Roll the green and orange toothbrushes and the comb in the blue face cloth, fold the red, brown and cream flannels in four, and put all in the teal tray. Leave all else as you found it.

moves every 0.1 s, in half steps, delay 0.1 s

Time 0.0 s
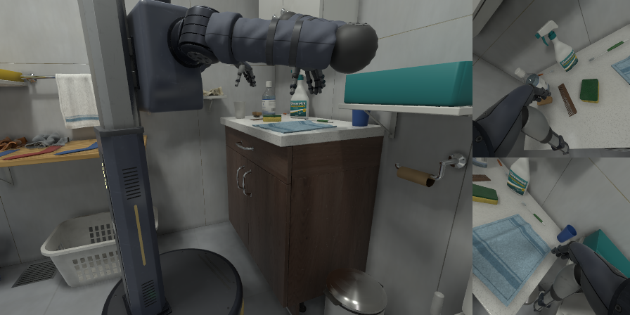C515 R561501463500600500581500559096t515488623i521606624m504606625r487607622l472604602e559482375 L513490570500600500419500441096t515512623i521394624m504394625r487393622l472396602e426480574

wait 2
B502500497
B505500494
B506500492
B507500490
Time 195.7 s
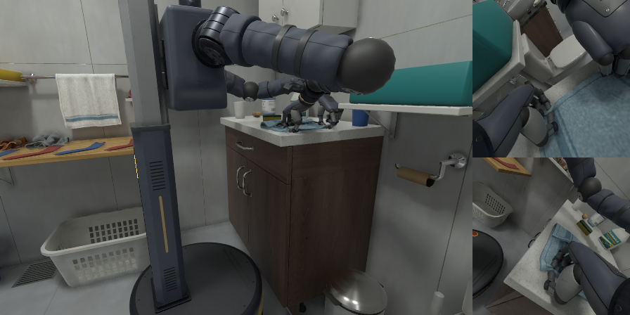C515 R550539463496599509463490592000t518538604i519556605m506544565r490541558l479541553e558493359 L589539480496599509462490592000t518461604i519444605m506457565r490459558l479460553e517500539

Rt501505498i501496499m500501498r499501498 Lt500495499i501504499m500499498r499499499l500499499
Ri501496499m500501499 Li501505499
Rr499501499 L500504500m500499499r500499499l500499499
Rt500505498i500495499 L500504500i501506498r500498499
Rl500500499 Lt501494498
L500502500
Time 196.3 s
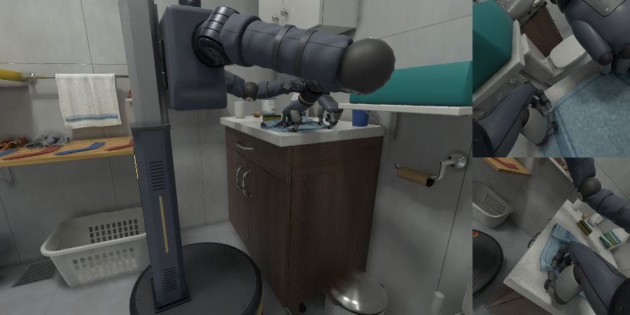C515 R549539463496599509463490592000t518538605i519555606m506545563r489543556l478542551e558493359 L589539480496599509462490592000t518460605i519444607m506455563r490457556l478458551e517500539

Rt501506498 Lt500494497
Rr500501500
Ri501495498
hold
Rt501506497
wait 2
R500502500 L499500502
R499496502 L500496503
R498488506 L499488504
R497478508503500500500 L498478506
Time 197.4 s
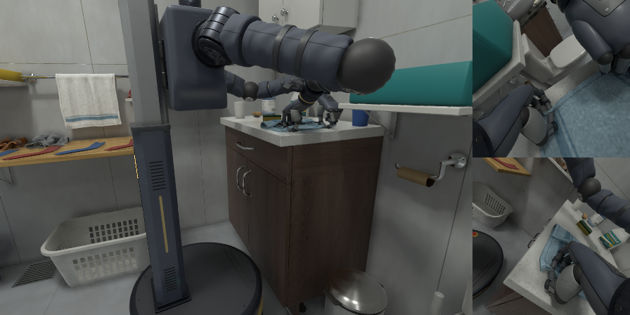C515 R549538464496599509463490592000t518539605i519555606m506545563r490543556l478541551e558493359 L589538480496599509462490592000t518460605i519444607m506455563r490457556l478458551e517499539

R496470509501500498500t501507497 L496470509
R495464511 L493466513
R493462517498498499500 L494464515498502499500
R492464519496500499500i501494498 L493464517497502498500i501506497
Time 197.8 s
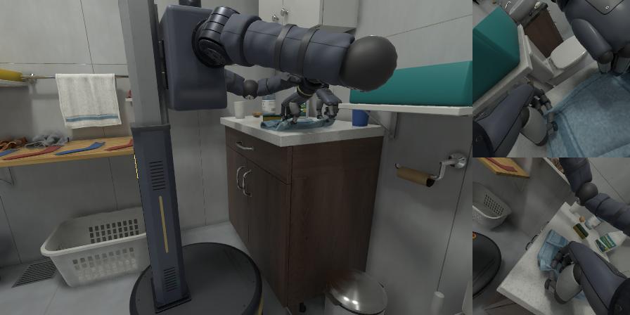C515 R548530466497599510462490592000t518539605i519555606m506545563r490543556l478541551e561491362 L588530483497600509462491592000t518460605i519445607m506455563r490457556l478458551e517497542

R490466520494500498500 L490466520494500498500
R490466520494500498500 L491466523494500498500
R491468523494500498500t501507496i501494497 L491468523494500498500
R491470523494500498500 L491470523494500498500
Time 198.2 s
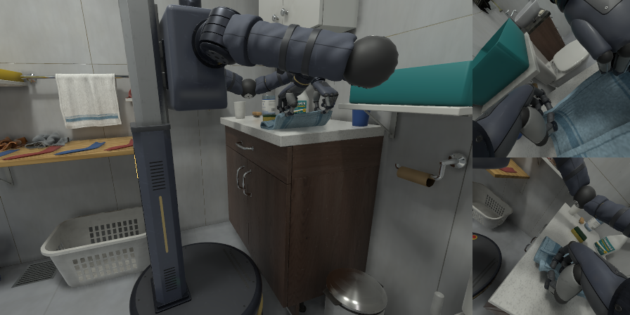C515 R546522471498600504462495592000t518539606i519555607m506545563r490543556l478541551e566489369 L585522488499600504462496593000t518460605i520445607m506455563r490457556l478458551e515496547

R489472526494500498500 L489472526494500498500
R488476531492500497500 L488476531494500498500
R487480532492500497500 L488480533492500497500
R485480534492500497500 L485480534491500499500
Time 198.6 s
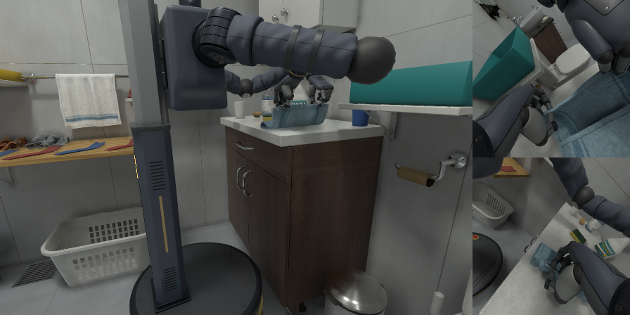C515 R544518477500600500462500593000t518539606i519555607m506545563r490543556l478541551e571487380 L583517494501600500462501593000t518460605i520445607m506455563r490457556l478458551e511496552

R487482532494500495500 L487480532491500499500
R487484528494500495500 L489484526492500497500
R490488520 L490488520
R493492513498500499500 L495492514498500499500
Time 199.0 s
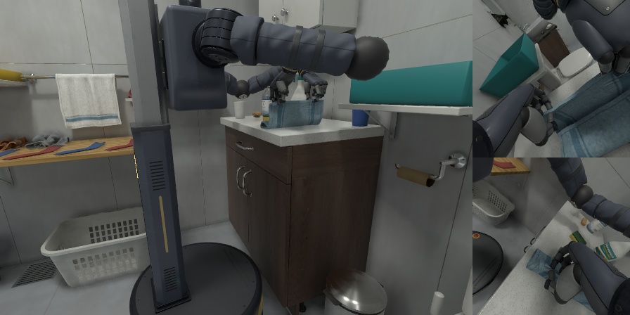C515 R541514483503600495462506592000t518539606i519555607m506545563r490543556l478541551e574485391 L580514500503600494462506592000t518460605i520445607m506455563r490457556l478458551e508497557

R498496506 L498496506
hold
R500500500
hold
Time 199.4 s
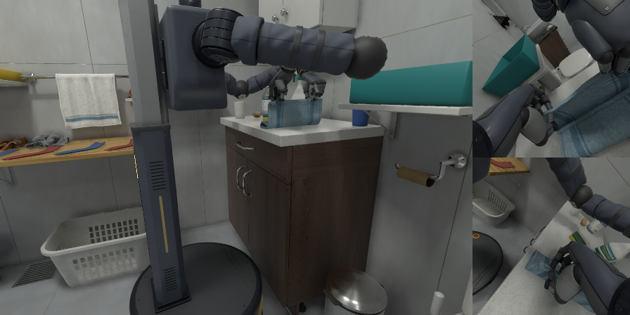C515 R541514484503600495462506592000t518539606i519555607m506545563r490543556l478541551e574485392 L580513500503600494462507592000t518460605i520445607m506455563r490457556l478458551e507497558

hold
hold
R500500500497500500500
R498500503 L498500503497500500500
R497500508498500499500 L497500508
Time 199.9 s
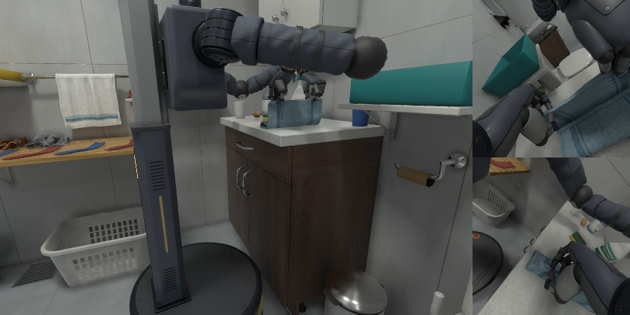C515 R541514484503600494462507592000t518539606i519555607m506545563r490543556l478541551e574484393 L580513500503600494462507592000t518460605i520445607m506455563r490457556l478458551e507497558

R494502515497500498500 L494502515497500498500
R490504520492500497500e507488535 L491504523495500496500
R489506526490500497500e507486545 L489506529492500497500
R488504531491500496500 L487506532490500497500
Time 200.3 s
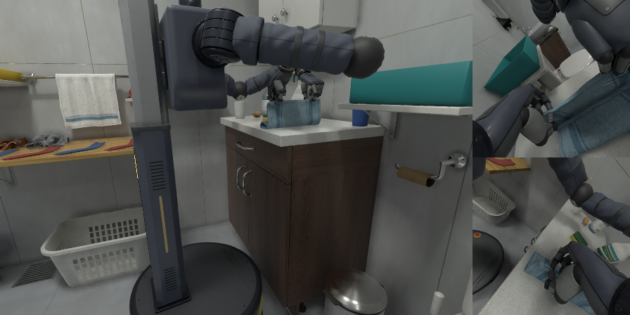C515 R540515487504599490462511592000t518539606i519554607m506545563r490543556l478541551e576482400 L579514504504599490462510592000t518460605i520445607m506455563r490457556l478458551e503499561

R487508528492500497500 L488510531490500497500
R489510526492500497500 L489512529492500497500
R490514525491500496500 L489516526492500497500
R490516525491500496500 L489518526492500497500
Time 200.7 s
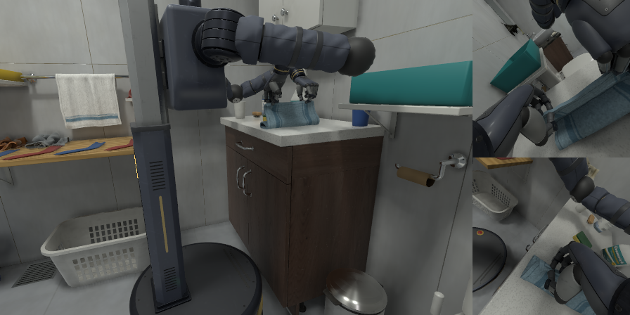C515 R537517494507598482463519591000t518539606i519554607m506545563r490543556l478541551e576481410 L576517511507598483463519591000t518460605i520445607m506455563r490457556l478458551e497503564

R490518525491500496500 L487520528492500497500e473512517
R488520523491500496500 L489520526492500497500
R490522520492500497500t501508496 L491522523492500497500
R493524517492498497500 L493526517492500497500
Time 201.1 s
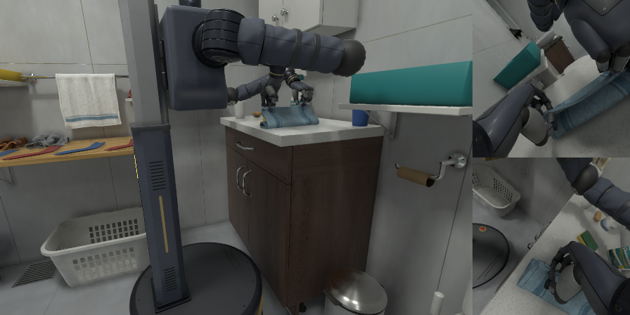C515 R535521498510597476463526589000t518539606i519554606m506545563r490543556l478541551e575482419 L574521516509597478463524590000t518460605i520445607m506455563r490457556l478458551e491506567

R495524514492500497500 L494530515494500498500
R495526514491500496500 L494532515494500498500
R493528513491500496500 L495532514492500497500
R496528509492500497500 L495530511494500498500
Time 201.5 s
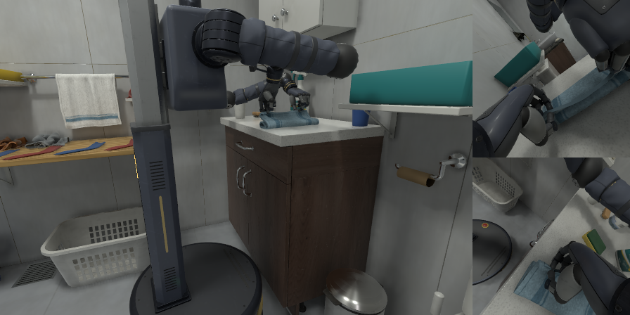C515 R534526501512594469464533587000t518539606i519554607m506545563r490543556l478541551e573483426 L573527519511595472464530588000t518460605i520445607m506455563r490457556l478458551e487510567

R497524508495500496500 L496528509494500498500
R498522503497500498500 L498524503
R499516502 L499520502497500498500
R499510502498500499500 L499512502
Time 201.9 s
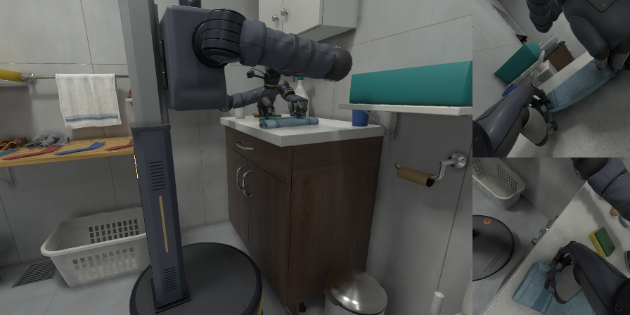C515 R533532502514593465465537586000t518539606i519554607m506545563r490543556l478541551e572485428 L572533521513594469464534587000t517460605i520445607m506455563r490457556l478458551e484513566

hold
hold
hold
Li500506497
